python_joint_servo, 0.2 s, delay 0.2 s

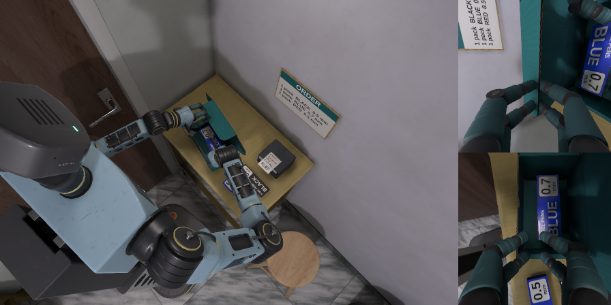R joints 37 32 -75 95 49 -54 80, 418 -17 97, 15 41 -90, 94 -35 0, 14, tips 19 -15 131, 19 15 131, -19 15 131, -19 -15 131. L joints -11 13 -22 115 0 -39 8, 499 93 207, 82 -30 -49, -46 17 -87, 0, tips 19 8 130, 19 -4 127, -19 -4 127, -19 8 131. Torso joints 856. Base. Camera 116 -340 1161, 30 25 -92, 63 -78 0
right.servo_j([0.648, 0.553, -1.302, 1.658, 0.861, -0.937, 1.394])
right.gripper.move(0.014)
right.move_thumb(0.019, -0.015, 0.131)
right.move_index(0.019, 0.015, 0.131)
right.move_middle(-0.019, 0.015, 0.131)
right.move_ring(-0.019, -0.015, 0.131)
left.servo_j([-0.200, 0.227, -0.382, 2.007, 0.007, -0.684, 0.144])
left.gripper.move(0.000)
left.move_thumb(0.019, 0.008, 0.130)
left.move_index(0.019, -0.004, 0.127)
left.move_middle(-0.019, -0.004, 0.127)
left.move_ring(-0.019, 0.008, 0.131)
torso.move(0.856)
base.move(0.000, 0.000, 0.000)

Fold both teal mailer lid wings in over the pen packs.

right.servo_j([0.648, 0.555, -1.302, 1.655, 0.866, -0.936, 1.390])
right.move_middle(-0.019, 0.014, 0.132)
left.servo_j([-0.170, 0.225, -0.386, 2.013, 0.027, -0.760, 0.141])
left.move_thumb(0.019, 0.009, 0.130)
left.move_index(0.019, -0.003, 0.127)
left.move_middle(-0.019, -0.003, 0.127)
left.move_ring(-0.019, 0.009, 0.131)
